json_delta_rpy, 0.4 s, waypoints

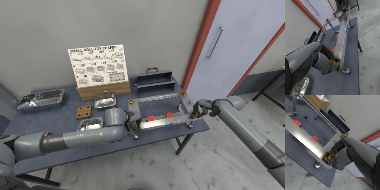R 589 -297 188, -1 0 -100, 89 45 0, 16, tips 17 32 122, 25 65 124, 6 64 124, -13 41 61. L 455 88 190, 1 2 -100, -83 56 0, 13, tips 18 -34 122, 25 -60 123, 6 -67 124, -13 -40 61. Base. Camera 130 10 779, 70 8 -71, 12 -99 0

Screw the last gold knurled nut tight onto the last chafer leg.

{"right": {"position": {"x": 2.1, "y": 1.1, "z": 1.3}, "rotation": {"roll": 0.5, "pitch": -0.4, "yaw": -42.6}, "grip": 0.02, "thumb": {"thumb_x": 1.9, "thumb_y": 11.8, "thumb_z": -2.9}, "index": {"index_x": -1.0, "index_y": -7.0, "index_z": -1.6}, "middle": {"middle_x": 0.0, "middle_y": -6.0, "middle_z": -1.9}, "ring": {"ring_x": 0.0, "ring_y": 1.0, "ring_z": -3.7}}, "left": {"position": {"x": 2.0, "y": 4.4, "z": -2.4}, "rotation": {"roll": 0.0, "pitch": 0.6, "yaw": -42.3}, "grip": 0.00, "thumb": {"thumb_x": -1.1, "thumb_y": -7.3, "thumb_z": -2.8}, "index": {"index_x": 1.0, "index_y": 0.1, "index_z": -0.2}, "middle": {"middle_x": 0.0, "middle_y": 6.4, "middle_z": -2.0}, "ring": {"ring_x": 0.0, "ring_y": -1.0, "ring_z": -2.7}}, "base": {"forward": -0.1, "left": 0.0, "turn_left": 0.0}}
